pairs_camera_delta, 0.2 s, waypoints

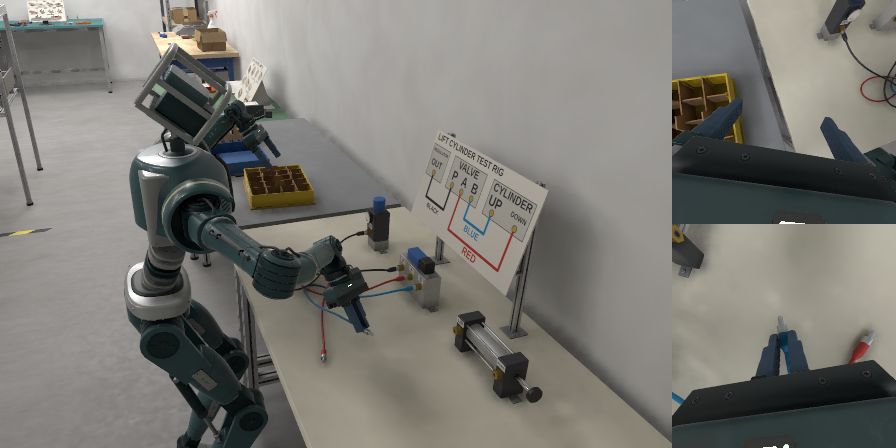R 64 255 1443, 41 91 1, -67 32 -67, 13. L -221 -225 2000, 58 77 28, -15 44 -89, 110. Base. Camera 907, 1 -90 -44

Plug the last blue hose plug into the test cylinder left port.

R: position x=+7 y=-22 z=-15 rotation rx=+0.1 ry=-8.2 rz=-4.0 grip=-12 | L: position x=+0 y=+0 z=+0 | base forward=+0 left=+0 turn_left=+0.0
